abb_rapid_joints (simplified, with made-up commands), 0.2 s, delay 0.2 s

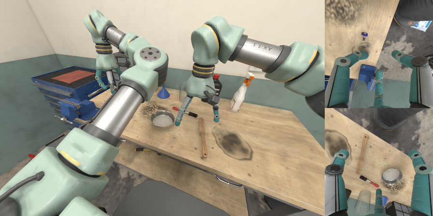R joints 110 5 -81 85 -116 127 129, 445 48 1132, 0 0 -100, 0 100 0, 142, tips 0 -82 147, 71 41 147, -71 41 147. L joints 110 -9 77 81 -61 -137 20, 455 442 1161, -8 3 -100, -68 -73 3, 60, tips 0 42 147, 32 -18 147, -31 -18 147. Torso joints 347. Camera 107 35 1396, 74 31 -60, 38 -92 0
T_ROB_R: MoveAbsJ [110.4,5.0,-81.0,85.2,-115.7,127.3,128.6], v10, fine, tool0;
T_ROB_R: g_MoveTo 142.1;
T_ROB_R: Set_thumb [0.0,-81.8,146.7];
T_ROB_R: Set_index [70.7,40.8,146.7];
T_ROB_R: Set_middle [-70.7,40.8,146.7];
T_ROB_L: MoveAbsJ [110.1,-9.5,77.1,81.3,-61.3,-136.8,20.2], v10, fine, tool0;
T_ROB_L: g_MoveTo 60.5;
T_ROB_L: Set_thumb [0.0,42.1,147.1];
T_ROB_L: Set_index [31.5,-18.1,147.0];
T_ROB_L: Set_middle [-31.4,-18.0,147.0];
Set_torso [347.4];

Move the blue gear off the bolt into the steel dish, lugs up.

T_ROB_R: MoveAbsJ [110.3,8.2,-80.9,88.4,-115.4,127.5,128.5], v80, fine, tool0;
T_ROB_L: MoveAbsJ [105.5,-10.4,74.9,80.1,-57.9,-137.4,2.7], v100, fine, tool0;
T_ROB_L: g_MoveTo 50.2;
T_ROB_L: Set_thumb [0.0,35.2,146.5];
T_ROB_L: Set_index [27.3,-15.8,146.0];
T_ROB_L: Set_middle [-27.2,-15.8,146.0];
